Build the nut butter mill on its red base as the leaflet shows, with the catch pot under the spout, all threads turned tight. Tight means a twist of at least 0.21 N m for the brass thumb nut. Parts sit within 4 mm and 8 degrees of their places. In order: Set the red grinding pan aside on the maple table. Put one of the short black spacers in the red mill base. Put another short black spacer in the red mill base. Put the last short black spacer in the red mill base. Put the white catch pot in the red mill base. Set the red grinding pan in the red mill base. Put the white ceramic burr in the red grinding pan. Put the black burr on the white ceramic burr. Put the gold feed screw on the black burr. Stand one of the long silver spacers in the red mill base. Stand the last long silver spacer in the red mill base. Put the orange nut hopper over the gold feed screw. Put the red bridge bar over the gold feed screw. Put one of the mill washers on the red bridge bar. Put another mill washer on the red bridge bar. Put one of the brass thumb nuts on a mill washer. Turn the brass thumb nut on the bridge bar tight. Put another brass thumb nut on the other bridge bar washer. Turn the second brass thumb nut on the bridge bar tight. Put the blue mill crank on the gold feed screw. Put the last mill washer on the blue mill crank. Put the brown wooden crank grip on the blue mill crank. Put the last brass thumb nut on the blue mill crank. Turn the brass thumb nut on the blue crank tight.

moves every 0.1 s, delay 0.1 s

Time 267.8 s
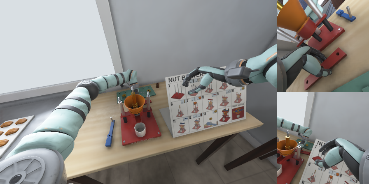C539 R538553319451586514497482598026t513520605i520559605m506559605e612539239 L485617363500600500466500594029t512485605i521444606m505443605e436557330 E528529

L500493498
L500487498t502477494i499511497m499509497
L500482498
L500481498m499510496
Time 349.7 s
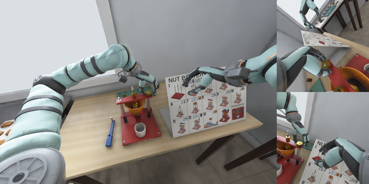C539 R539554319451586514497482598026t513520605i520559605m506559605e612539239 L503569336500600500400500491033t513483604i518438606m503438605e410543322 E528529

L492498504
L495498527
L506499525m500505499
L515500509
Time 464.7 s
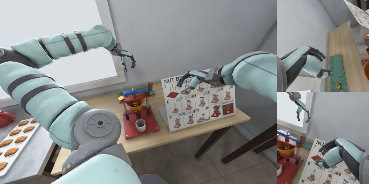C539 R537564330451586514497483598026t513520605i520559605m506559605e587548235 L479556377500600500431500428040t513487604i518434605m504434605e408515311 E555535

R502499497500501500500 L504498499 B500500503
R503499497 L505498498 B500500505
R504498496500501500500 L505498498501501500500 B500500505
R505498496 L506498499501502500500 B500500506
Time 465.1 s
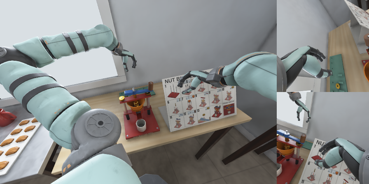C539 R538564330451586514498483598026t513520605i520559605m506559605e588548234 L481556377500600500431500428040t513487604i518434605m504434605e408515312 E555535

R506498495500502500500 L508498499500502500500 B500500508
R506498495 L510498498 B500500509
R507499495500502500500 L511498498500502500500 B500500509
R508499494500502500500 L511498498 B500500510
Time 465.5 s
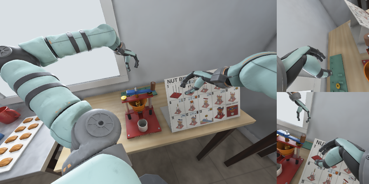C539 R540564328451586515500483599026t513520605i520559605m506559605e589548232 L484556377500600500429500430040t513487604i518434605m504434605e410515315 E555535

R509498493501502500500 L512499498500502500500 B500500512
R509498493501503500500 L514498498500503500500 B500500513
R510498492500503500500 L515498498500503500500 B500500514
R511499492499503500500 L516498498501503499500 B500500515
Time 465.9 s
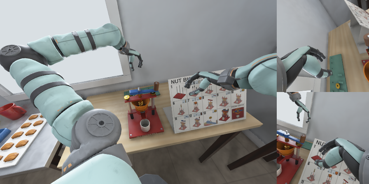C539 R544564326452586518504482598026t513520605i520559605m506559605e592548229 L489556377500600500426500432040t513487604i518434605m504434605e412516319 E555535

R511499491500503499500 L517498498501503499500 B500500516
R511499490500503499500 L518499497500504500500 B500500516
R512498490500503500500 L519499496500504500500 B500500517
R513498490500504500500 L520498496500504500500 B500500518
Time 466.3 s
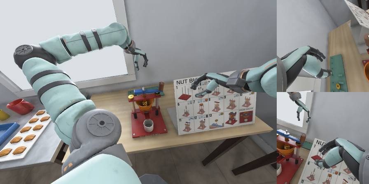C539 R549564323453586520509482598026t513520605i520559605m506559605e595548225 L497556377500600500423500436040t513487604i518434605m504434605e416518324 E555535

R513498489500504500500 L521498496500504500500 B500500519
R514499488500504500500 L521498496500504500500 B500500520
R514499488500504500500 L522498496500504499500 B500500521
R514499487500504500500 L523498495501504499500 B500500521
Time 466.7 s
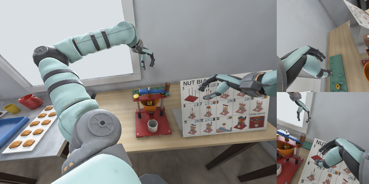C539 R555564319454586522515482597026t513520605i520559605m506559605e598548219 L506556375500600500419499441040t513487604i518434605m504434605e421521331 E555535

R514498487500504500500 L523498494501504500500 B500500522
R514498486500505500500 L524498493500505500500 B500500522
R515498486500505500500 L524499493500505500500 B500500523
R515499485500504500500 L524499493500504500500 B500500523
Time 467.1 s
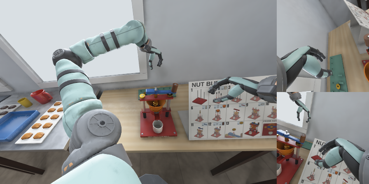C539 R561564314456586526521482596026t513520605i520559605m506559605e601547212 L517556374500600500415500447040t513487604i518434605m504434605e428526339 E555535

R514499485500504500500 L525498492500505499500 B500500523
R515498484500505500500 L525498491501505499500 B500500524
R515498484500505500500 L525498491500505500500 B500500525
R514498483500505500500 L525498490500505500500 B500500524
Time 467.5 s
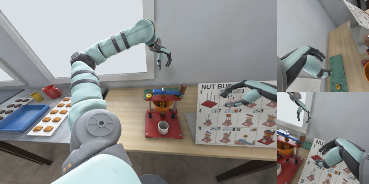C539 R568564308458586529528482594026t513520605i520559605m506559605e604547204 L528556371500600500412500453040t513487604i518434605m504434605e437532346 E555535

R514499483500505500500 L526498490500505499500 B500500524
R514499483500505500500 L526498489500505500500 B500500525
R513498483500505500500 L525498489501505500500 B500500525
R513498482499505500500 L525498488501505499500 B500500525
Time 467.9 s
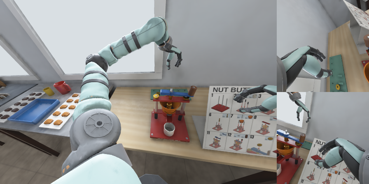C539 R575564301460586532535482592026t513520605i520559605m506559605e606547196 L539556367500600499409500460040t513487604i518434605m504434605e448536351 E555535

R513498481499505500500 L524499487500505499500 B500500525
R512499482500505500500 L524498487500505500500 B500500524
R512499482500504500500 L524498487500505500500 B500500524
R512498481500504500500 L524498487500505500500 B500500524
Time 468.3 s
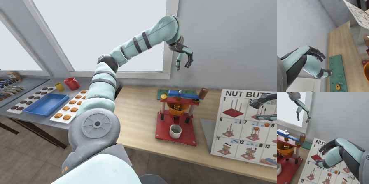C539 R580564294463586535543482589026t513520605i520559605m506559605e607546188 L550556362500600500406500467040t513487604i518434605m504434605e459539353 E555535

R511499481500505500500 L523498486501505500500 B500500524
R511499482500505500500 L522499486501504499500 B500500524
R510498482500505500500 L522498486500504499500 B500500524
R509498482500504500500 L521498486500505500500 B500500523
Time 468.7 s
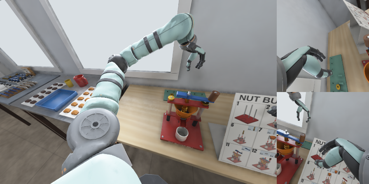C539 R586564287465586537549482585026t513520605i520559605m506559605e607545179 L560556357500600500404500474040t513487604i518434605m504434605e469540353 E555535

R509499483500504500500 L520498486500505500500 B500500522
R508499483500504500500 L520499486500504499500 B500500522
R508498483500504500500 L519499486500504499500 B500500521
R507498483500504500500 L518499486500504500500 B500500520
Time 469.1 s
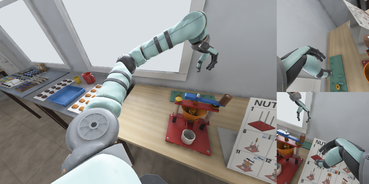C539 R590564279468586540554482582026t513520605i520559605m506559605e606544171 L570556351500600500402500480040t513487604i518434605m504434605e479541352 E555535

R507499484500504500500 L517498486500504500500 B500500520
R506499484500504500500 L516498486500504500500 B500500520
R506499485499504500500 L515499487500504499500 B500500519
R505498486499504500500 L514498488500504499500 B500500517
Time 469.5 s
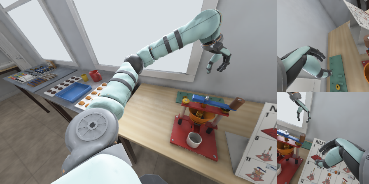C539 R593564273470586542559482578026t513520605i520559605m506559605e604543163 L578556346500600499401499486040t513487604i518434605m504434605e488541350 E555535

R505498486500503500500 L513498488500503500500 B500500516
R504499486500503500500 L512498488501503500500 B500500516
R504499487500503500500 L512498488501503499500 B500500515
R503498489500503500500 L511499490500503499500 B500500514
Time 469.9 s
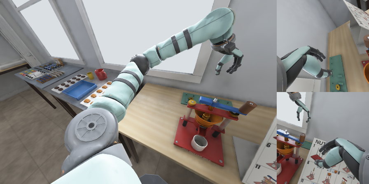C539 R596564267473586543564483575026t513520605i520559605m506559605e602541157 L584556340500600500400500492040t513487604i518434605m504434605e494541348 E555535

R502498490500502500500 L509499490500503500500 B500500513
R503499490500502500500 L508499491500502500500 B500500512
R502499490500502500500 L508499491500502500500 B500500511
R501499491500502500500 L507498492500502500500 B500500510
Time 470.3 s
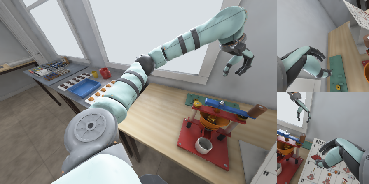C539 R598564262474586544567483572026t513520605i520559605m506559605e599540151 L589556336500600500400500496040t513487604i518434605m504434605e499541345 E555535

R501498493500502500500 L506498493500502500500 B500500509
R501498494500502500500 L504498494 B500500508
R501499495 L504499494500501499500 B500500507
R500499495500501500500 L503499496500501499500 B500500506
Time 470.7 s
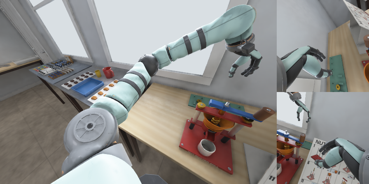C539 R599564259475586545569483571026t513520605i520559605m506559605e598539149 L592555333500600500400500498040t513487604i518434605m504434605e502541344 E555535

R500498496 L502498497500501500500 B500500504
R500498497 L501498497 B500500503
hold
R499499499500501499500
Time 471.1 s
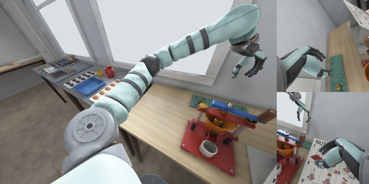C539 R600564257476586545569483570026t513520605i520559605m506559605e597539147 L594556332500600500400500500040t513487604i518434605m504434605e504541343 E555535

hold
hold
hold
E485500
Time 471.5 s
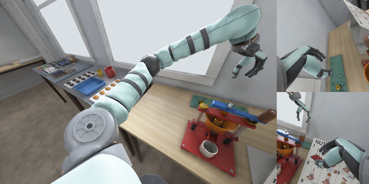C539 R600564257477586545570482569026t513520605i520559605m506559605e597539147 L594556332500600500400500500040t513487604i518434605m504434605e504541343 E555535

E457498
E422497
E393496
E376495
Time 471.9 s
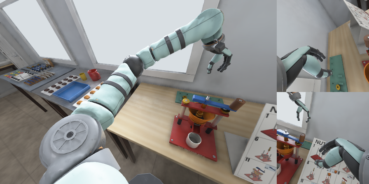C540 R592564278468586540554482582026t513520605i520559605m506559605e612538169 L571555350500600500402500479040t513487604i518434605m504434605e480541342 E543534

E375495
E391496
E422497
hold
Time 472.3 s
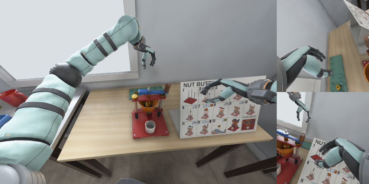C541 R553564320452586517503482598026t513520605i520559605m506559605e626538238 L497555370500600500427500431040t513487604i518434605m504434605e424540316 E512533

hold
hold
hold
hold
hold
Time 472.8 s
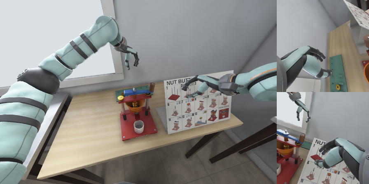C541 R547564324451586514497482598026t513520605i520559605m506559605e626538246 L488555370500600500432500427040t513487604i518434605m504434605e419540312 E508533

hold
L497505501500497500500t500503500i500497500m500497500
L493513504500493500500
L489522507500489500500
L487528509500486500500
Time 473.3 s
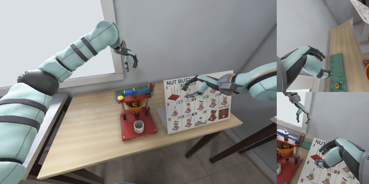C541 R547564324451586514497482598026t513520605i520559605m506559605e625538246 L486560372500600500438500422045t513489604i518432605m504432605e418542311 E508533

L485533511500484500500
L484535511501483500500
L484536511501482500500
L484536512500482500500
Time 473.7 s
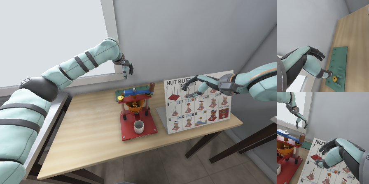C541 R547564324451586514497482598026t513520605i520559605m506559605e626538246 L480575377500600500459500409046t513490604i518432605m504432605e414548311 E508533

L484537512500482500500
L484537512500482500500
L484536512500483500500
L484536512501483500500
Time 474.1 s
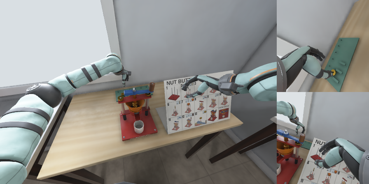C541 R547564324451586514497482598026t513520605i520559605m506559605e626538246 L473592383500600499485499401046t513490604i518432605m504432605e413555310 E508533

L483536512501482501500
L484536511500482501500
L486533510500484500500
L488529509501487500500
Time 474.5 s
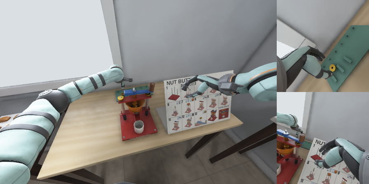C541 R547564324451586514497482598026t513520605i520559605m506559605e626538246 L466608388500600499511499401046t513490604i518432605m504432605e416562311 E508533

L492522505501492500500
L496516501
L498508499501499500500
hold
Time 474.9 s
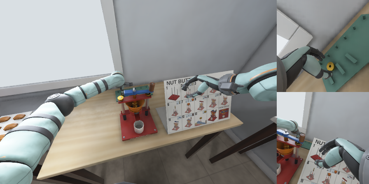C541 R547564323451586514497482598026t513520605i520559605m506559605e626538246 L464618391500600500521500402046t513490604i518432605m504432605e420567311 E508533

hold
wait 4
L498498499
hold
hold
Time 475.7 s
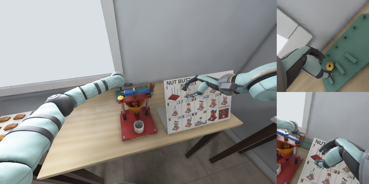C541 R547564323451586514497482598026t513520605i520559605m506559605e626538246 L463618391500600500522500402046t513490604i518432605m504432605e419568311 E508533

hold
L499505498
L499512498499500501500
L500514499
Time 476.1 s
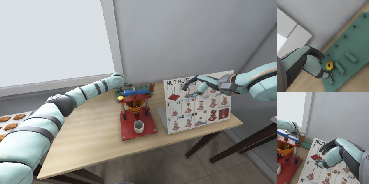C541 R547564324451586514497482598026t513520605i520559605m506559605e626538246 L463620391500600500522500402046t513490604i518432605m504432605e419568310 E508533

L500511499500500500500
L499506499
hold
hold
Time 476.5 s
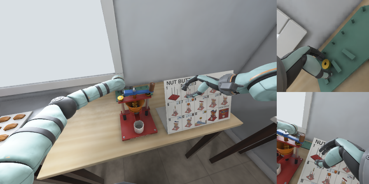C541 R547564323451586514497482598026t513520605i520559605m506559605e626538246 L463625391499600499522500402046t513490604i518432605m504432605e421571310 E508533

hold
Lt500494500i500505500m500505500
hold
Li500505500m500505500
Lt500496500i500505500m500505500
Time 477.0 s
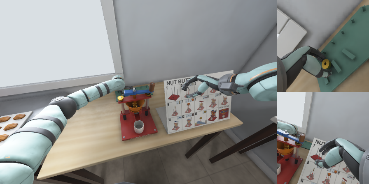C541 R547564324451586514497482598026t513520605i520559605m506559605e626538246 L463625391500600500522500402037t513486604i518436605m504436605e421571310 E508533

Lt500496500i500505500m500505500
Lt500496500i500504500m500505500
Lt500496500i500504500m500505500
Lt500496500i500504500m500505500
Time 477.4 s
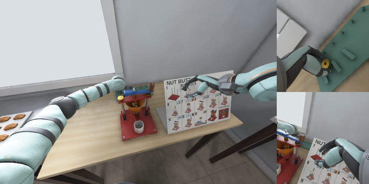C541 R547564323451586514497482598026t513520605i520559605m506559605e626538246 L463625391500600500522500402028t513482605i518441605m504441605e421571310 E508533

Lt500501500i500504500m500505500
Li500499500m500505500
Lt500501500m500505500
Lt500490498i499505499m500501499
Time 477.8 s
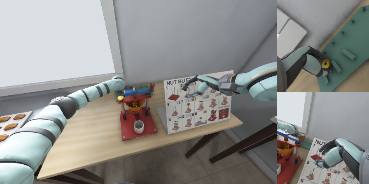C541 R547564324451586514497482598026t513520605i520559605m506559605e626538246 L463625391500600500522500402025t513483605i518442605m504447606e421571310 E508533

Lt501484497i499510498m500502498
Lt500489498i499507499m500501499
L500495498t501490498i500507498m500503499
L500489498t501488497i500509497
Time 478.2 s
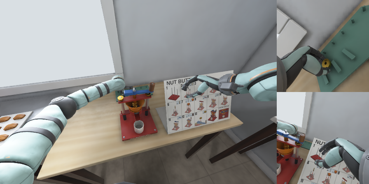C541 R547564323451586514497482598026t513520605i520559605m506559605e626538246 L463625391500600500522500402021t513479604i518443606m504447605e421571310 E508533

L499484499t501487497i500510497m500504498
L499482499t501485496i499511497m500505498
L500485499t501484496i499512497
L500491499t502482494i499513496m500505498
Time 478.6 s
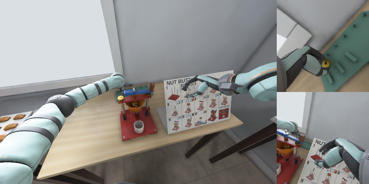C541 R547564323451586514497482598026t513520605i520559605m506559605e626538246 L463619391500600500522500402020t513479604i518444605m504448604e420568310 E508533

Lt502480494i499514496m500506498
hold
hold
L501491493500501500500e496494500
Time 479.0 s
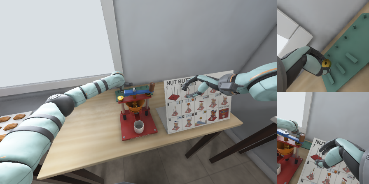C541 R547564323451586514497482598026t513520605i520559605m506559605e626538246 L463618391500600500522500402020t513479604i517444605m503448605e420568311 E508533

L504481486500502499500
L506471479500504499500
L508464474500505499500
L509459470500506499500
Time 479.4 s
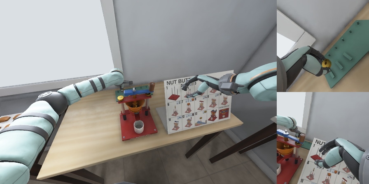C541 R547564323451586514497482598026t513520605i520559605m506559605e626538246 L466609384500600500517500402020t513479604i517444605m503449605e415564310 E508533

L509456468500506498500
L510455467499506498500
L511455468499506499500
L511455467499506499500
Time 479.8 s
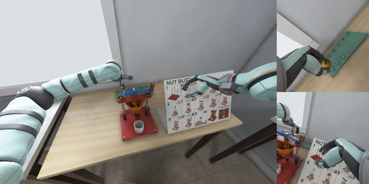C541 R547564323451586514497482598026t513520605i520559605m506559605e626538246 L470591371503600500509500400020t513479604i517444605m503449605e407555308 E508533

L511455467499506499500
L513456466500507499500
L516459465500507498500
L520463464499507498500
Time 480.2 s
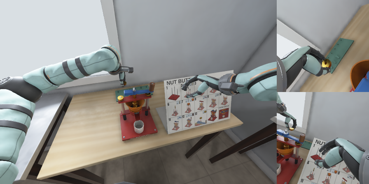C541 R547564324451586514497482598026t513520605i520559605m506559605e626538246 L477570355505600501498501400020t513479604i517444605m503449605e404542306 E508533

L525468463499507499500
L527475465499506499500
L526483470500505499500
L518495480500503499500i500515495m500504499
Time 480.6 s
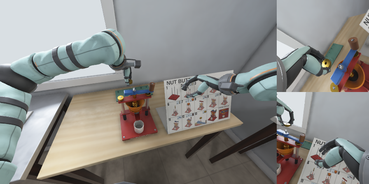C541 R547564324451586514497482598026t513520605i520559605m506559605e626538246 L486561342506600500489500401020t513479604i517444605m503449605e408535307 E508533

L508506490
L502507496499501499500
hold
hold
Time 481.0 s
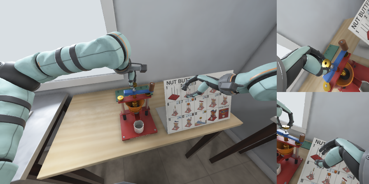C541 R547564324451586514497482598026t513520605i520559605m506559605e626538246 L490562338507600499487500401020t512479604i518444605m503448605e411534307 E508533

L499498498
hold
hold
hold
L500500499501500502500
